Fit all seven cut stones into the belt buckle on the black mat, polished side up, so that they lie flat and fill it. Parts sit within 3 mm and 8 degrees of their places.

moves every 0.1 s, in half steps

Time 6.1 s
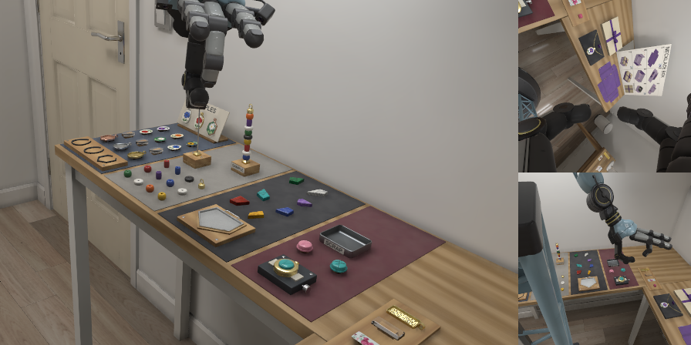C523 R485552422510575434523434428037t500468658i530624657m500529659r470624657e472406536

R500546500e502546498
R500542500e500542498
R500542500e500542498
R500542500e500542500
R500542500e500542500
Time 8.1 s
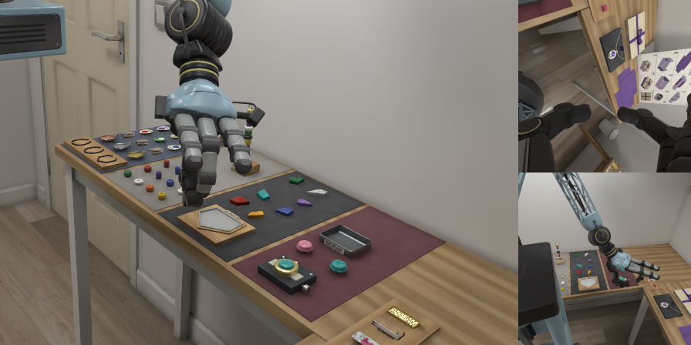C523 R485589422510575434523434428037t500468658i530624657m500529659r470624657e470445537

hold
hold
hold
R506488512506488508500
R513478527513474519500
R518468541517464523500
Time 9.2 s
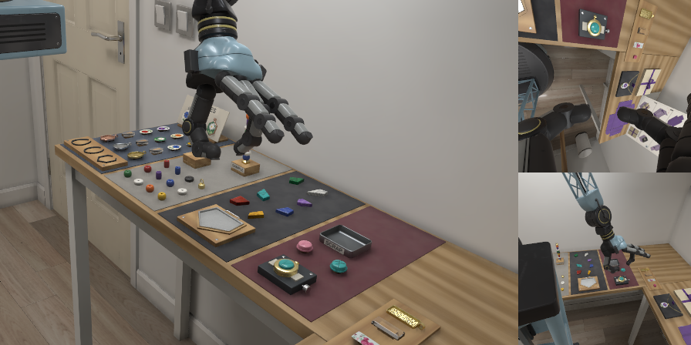C523 R494578444517589458572459444037t500468658i530624657m500529659r470624657e452416521

R554460616515434515500
R557464624516432513500
R559466626514432511500
R559468624514432511500
R555472620512434510500
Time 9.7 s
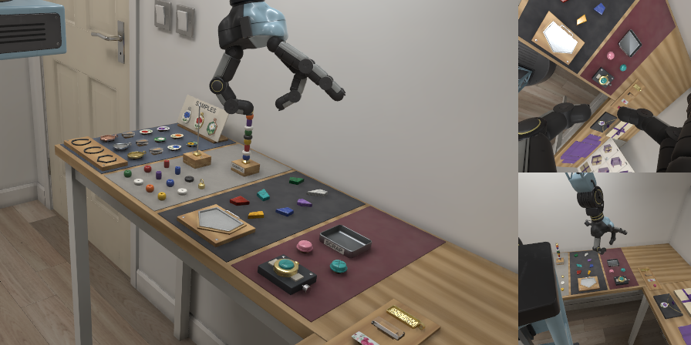C523 R508568475525595481596473493037t500468658i530624657m500529659r470624657e439402507

R554476610510436510500
R548478600510438512500
R546480594509438514500e521500435
R541484582511440516500e530508439
R535488571511444518500e538516441
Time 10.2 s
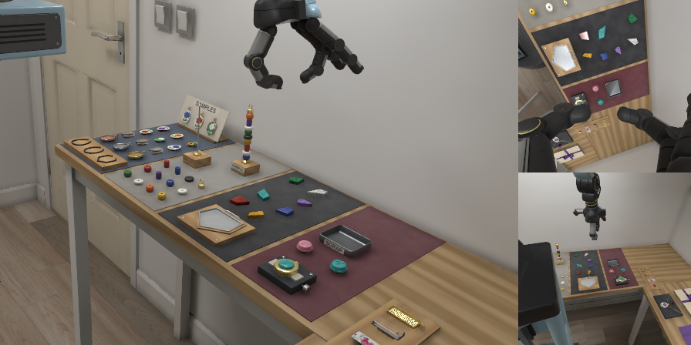C523 R520563500519598499588484545037t500468658i530624657m500529659r470624657e441401493

R530490555511450520500
R524490541511456520500
R517494531511462520500
R513496525509468518500
R509498516507478514500
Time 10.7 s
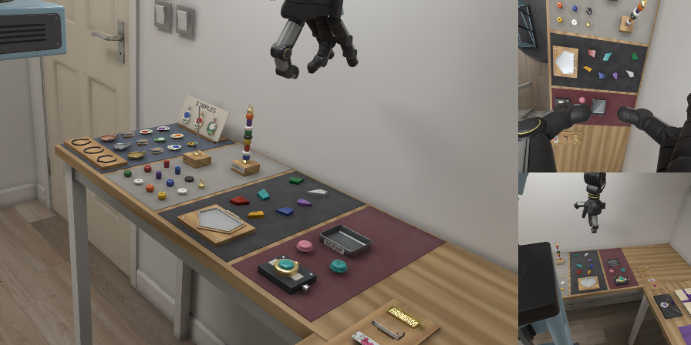C523 R525560511500600510567493574037t500468658i530624657m500529659r470624657e451406483

R508498510506486508500
R502500506504494504500
hold
hold
hold
hold
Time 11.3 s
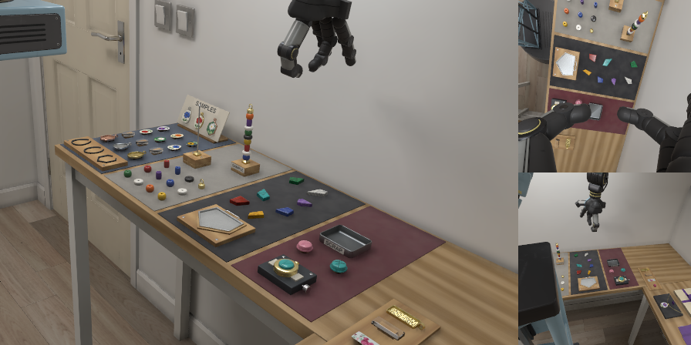C523 R526560513495599512562493578037t500468658i530624657m500529659r470624657e454408481

R500506500
R500516500e502516498
R500526500e500528498
R500534500e498538498
R500540500e500542500
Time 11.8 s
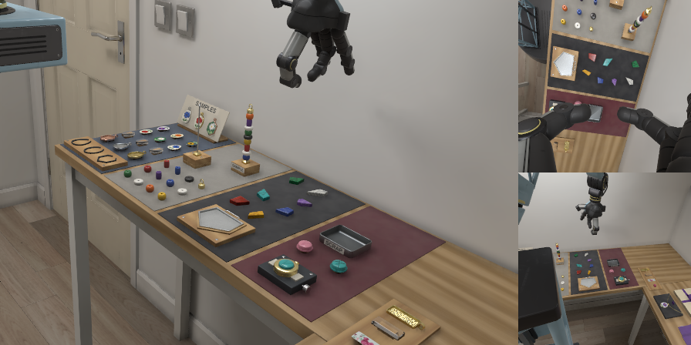C523 R526566513495599512562493578037t500468658i530624657m500529659r470624657e454412481

R500550500e504548500
R500554500e506550500
R500552500e506548500
R498546500e502544500
R498542500e500544500
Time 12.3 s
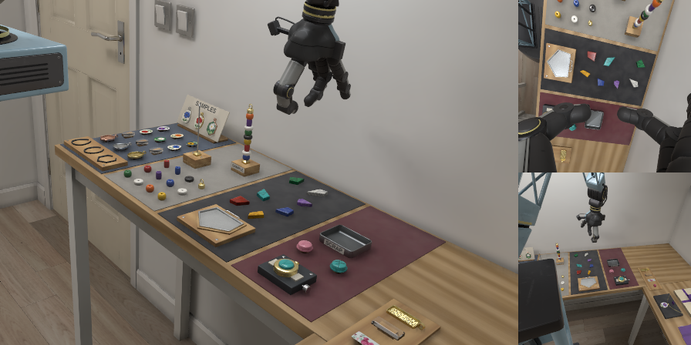C523 R526579513495599512562493578037t500468658i530624657m500529659r470624657e455425481

R500542500e500544500
R500540500e500544500
R500542500e502544500
R500542500e500544500
R500544500e502546502
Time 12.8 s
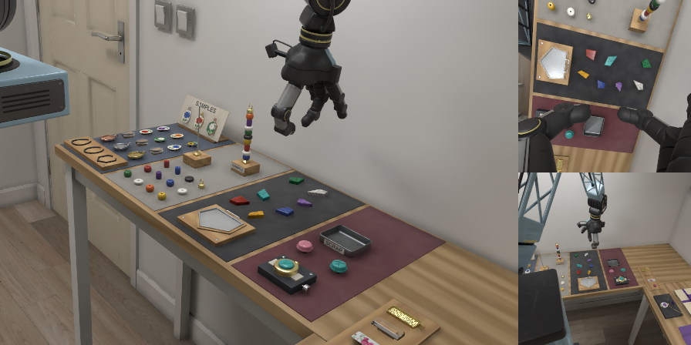C523 R526590513495599512562493578037t500468658i530624657m500529659r470624657e455436481

R500542500e500544502
R500542500e500542500
R500540500e500542500
R500542500e502544500
R500542500e500542500
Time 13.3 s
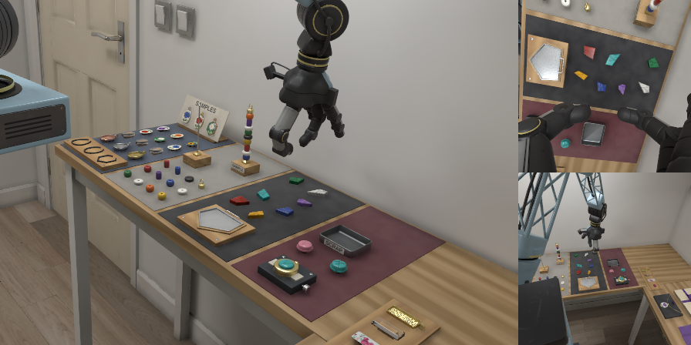C523 R526601513495599512562493578037t500468658i530624657m500529659r470624657e455447481

R498544500e502544500
R498540500e500542500
R500540500e500542500
R500540500e500542500
R500542500e500542500
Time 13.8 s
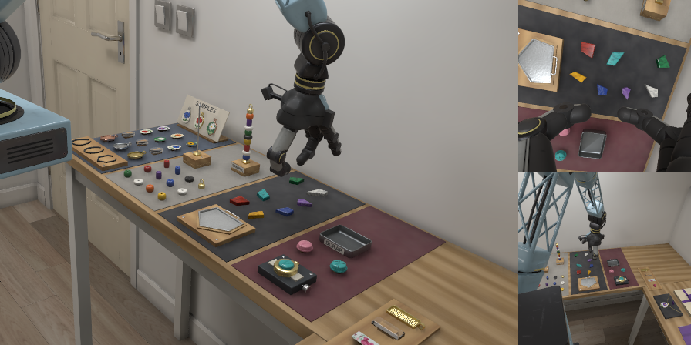C523 R526612513495599512562493578037t500468658i530624657m500529659r470624657e455457481

R500542500e500542500
R500540500e500542500
R500540500e500542500
R500540500e500542500
R500540500e500542500
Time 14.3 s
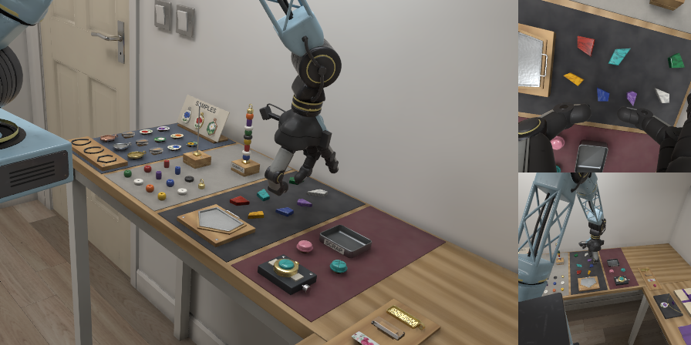C523 R526622513495599512562493578037t500468658i530624657m500529659r470624657e455468481

R500536500e496540500
R500526500e492534500
R498516500e494522500
Re498510500
hold
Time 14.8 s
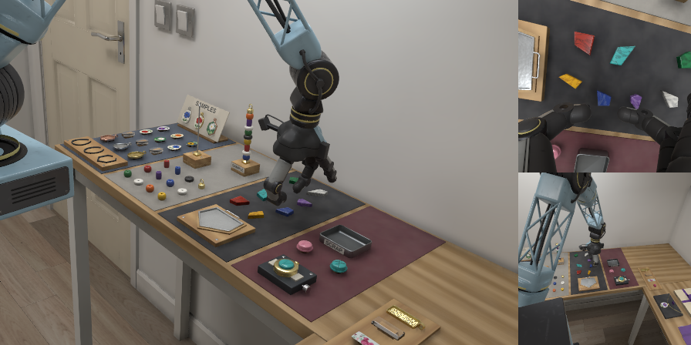C523 R526627513495599512562493578037t500468658i530624657m500529659r470624657e454475481

hold
R508500504
R516500509
R522500513500500502500
R523498515
R522498513
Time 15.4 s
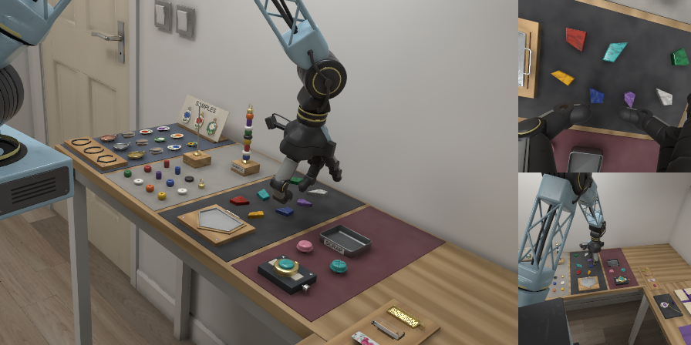C523 R530627515494599512562494578037t500468658i530624657m500529659r470624657e456477482

R518496509
R510498504
hold
hold
hold
hold
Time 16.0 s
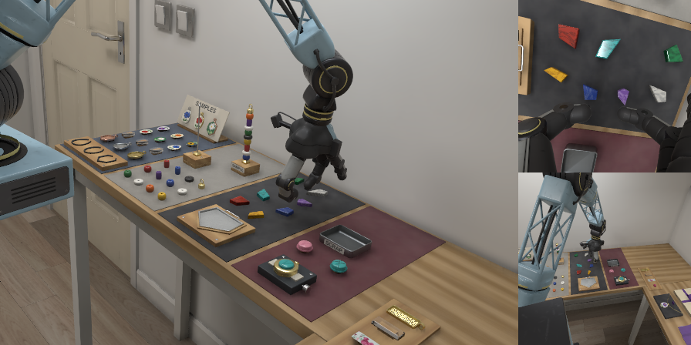C523 R532626516494599512562494578037t500468658i530624657m500529659r470624657e457478482

R496504498
R496508498
R496510498
R498510498
R498508500
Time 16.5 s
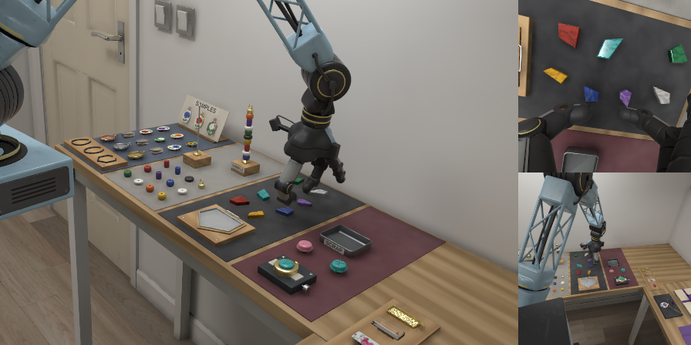C523 R532628516494599512562494578037t500468658i530624657m500529659r470624657e458478482

R498508500
R498510500
R500508500
R500506500
R500506500
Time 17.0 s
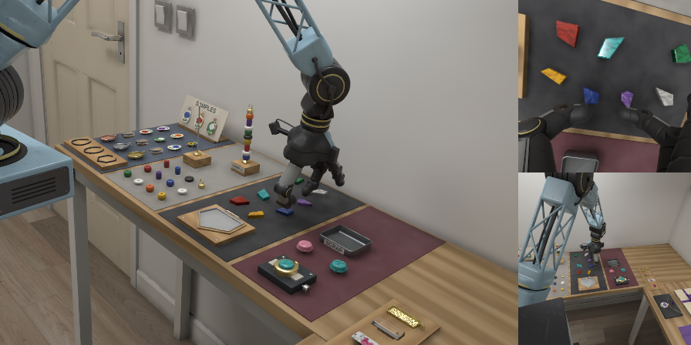C523 R531630516494599512562494578037t500468658i530624657m500529659r470624657e459479482

R500506500
R500504500
R500504500
R498504500
R500506500
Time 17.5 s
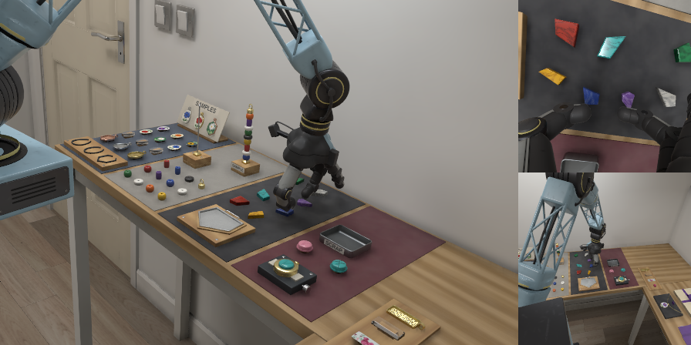C523 R531632516494599512562494578037t500468658i530624657m500529659r470624657e460480482

hold
R500504500
R500504500
R498506500
R500506500
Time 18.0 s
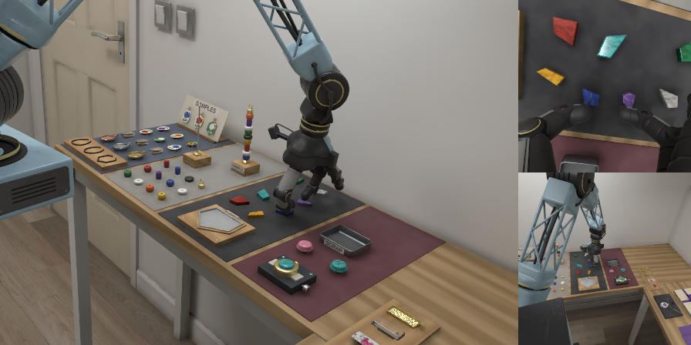C523 R531633516494599512562494578037t500468658i530624657m500529659r470624657e460480482

R500506500
R500504500
R498504500
R498504500
hold
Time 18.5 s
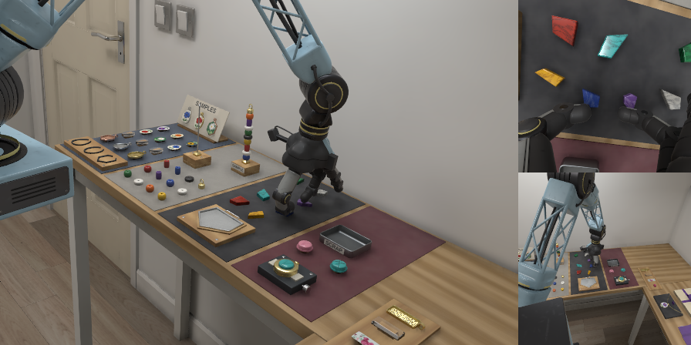C523 R531634516494599512562494578037t500468658i530624657m500529659r470624657e461481483

hold
hold
R496498498500502500500
R490498494
R484498489
R484500487
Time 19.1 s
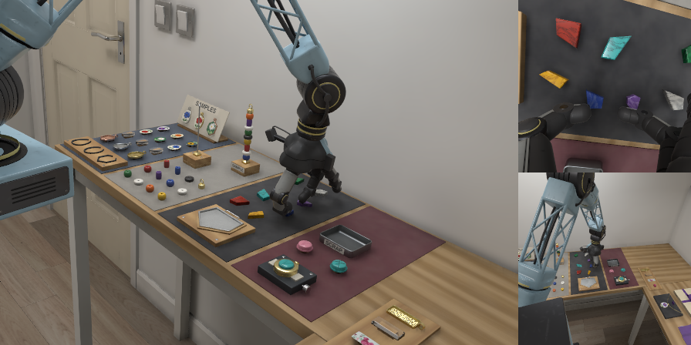C523 R530634515495599512563494578037t500468658i530624657m500529659r470624657e460480482

R486500489
R488500492
R492498496
hold
hold
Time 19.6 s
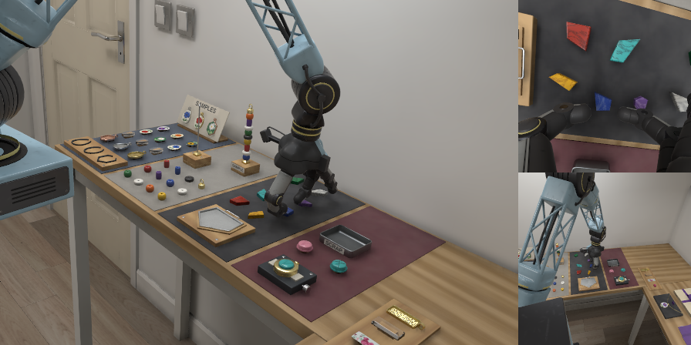C523 R527634513495599512563494578037t500468658i530624657m500529659r470624657e459479481

hold
R500502500
R500504500
R500506500
R500508500
R498508500
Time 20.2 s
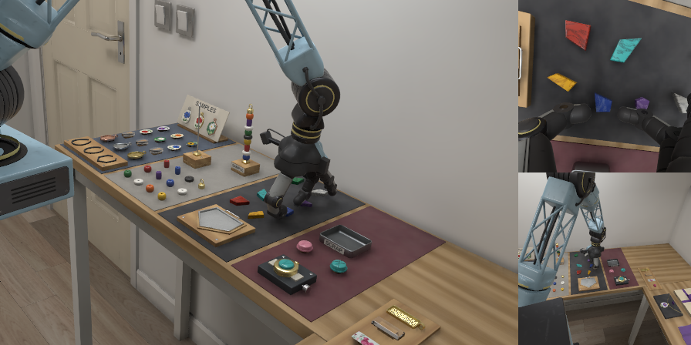C523 R527635513494599512563494578037t500468658i530624657m500529659r470624657e459480481

R498508502
R500506502
R500506500
R500506498
R500506500
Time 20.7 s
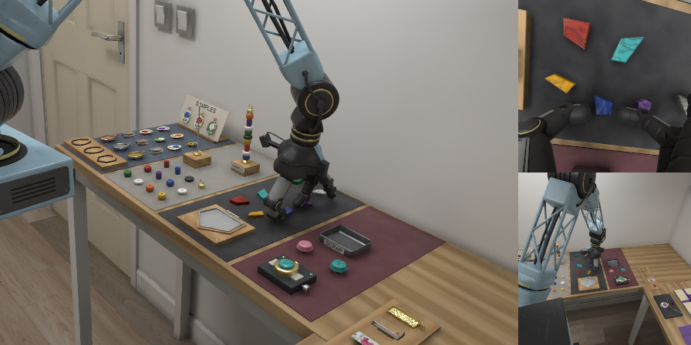C523 R527637513494599512563494578037t500468658i530624657m500529659r470624657e460480481

R500506500
hold
R500500500
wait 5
R498496500t500502500m500499500
R498494500t500505500m500496500
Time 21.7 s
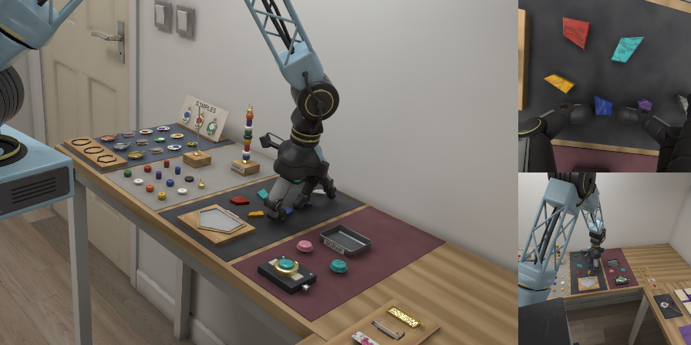C523 R527637513494599512563494578036t500469658i530624657m500528659r470624657e461481481

Rt500505500
Rt500504500m500496500
Rt500503500m500496500
Rm500496501
Rt500503500m500496501
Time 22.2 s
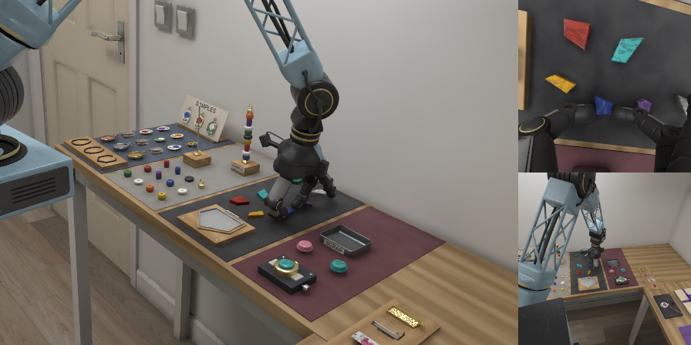C523 R527637513494599512563494578025t500474658i530624657m500522660r470624657e460480481

Rt500503500m500496500
Rt500504500m500495500
Rt500504500m500495500
Rt500504500m500495500
Rt500500499m500498499
Ri500497503r500497503
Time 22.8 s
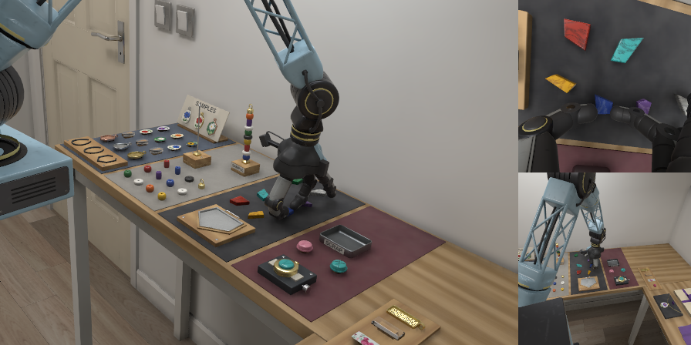C523 R527637513494599512563494578018t500477659i530624657m500518661r470624657e460480481

Ri500495504m500498498r500495504
Rt500502499i500494505m500497499r500494505
R498492500i500494505r500494505
R496484500500498496500
R486478495503486486500
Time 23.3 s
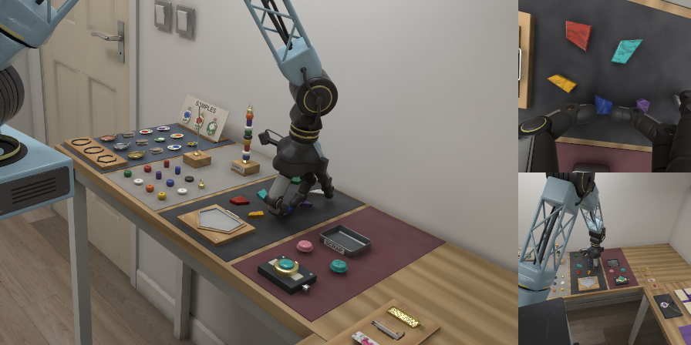C523 R527635513496599512562492578018t500477658i530617663m500518661r470617663e459479481

R470476491503474474500
R454474486501462462500
R445474486498452456500
R437480484491442464500
R433486481485436475500
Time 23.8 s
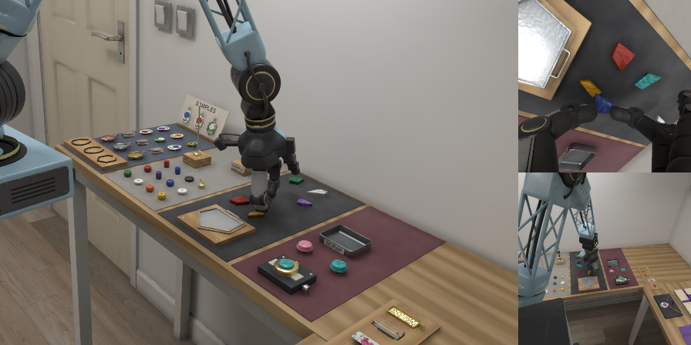C523 R514629509521597514520482596018t500477658i530616664m500518661r470616664e442467476

R431490481478432487500
R429494479476430497500
R431500479476430507500
R437504482477432517500
R445508484479438529500
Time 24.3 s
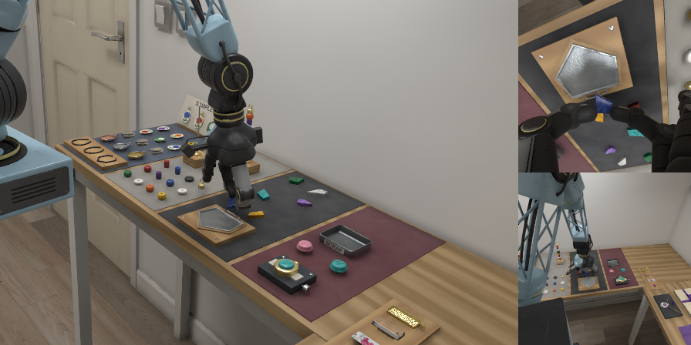C523 R496629504512599506459500591018t500477658i530616664m500518661r470616664e432463473

R452508486482444539500
R464508489487456538500
R474504491491468532500
R484502495495482518500
hold
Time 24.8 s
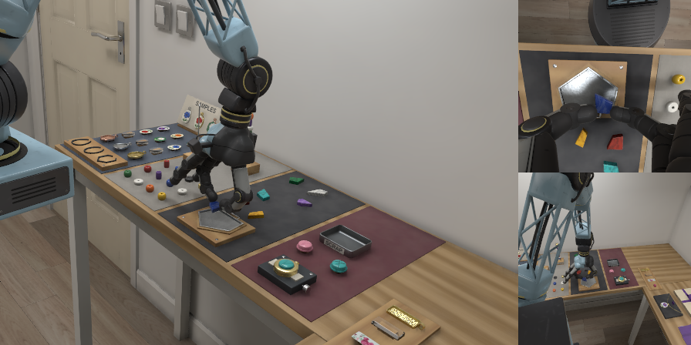C523 R488630501488599497434494575018t500477658i530616664m500518661r470616664e440467468

R500500500500500502500
hold
hold
R500502504500498500500
R500504508500494500500
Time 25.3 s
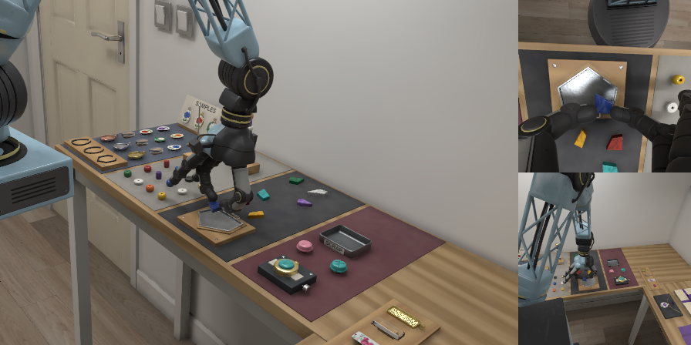C523 R488630502487599497433494574018t500477658i530616664m500518661r470616664e441468468

R502506508500492500500
R502508506
R500510504
R498510502
R498508500
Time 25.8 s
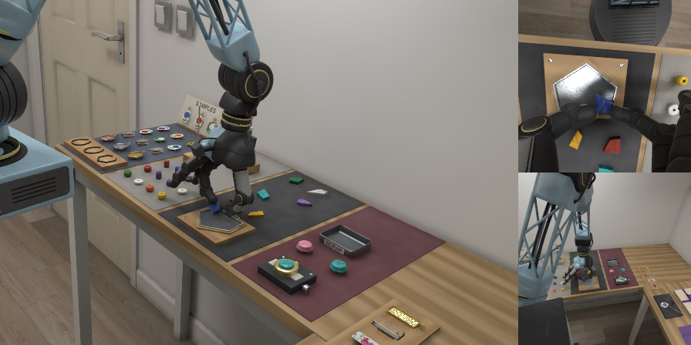C523 R488633503487599496431494572018t500477658i530616664m500518661r470616664e444469469

R500508500
hold
hold
R500500500
R500500502
hold
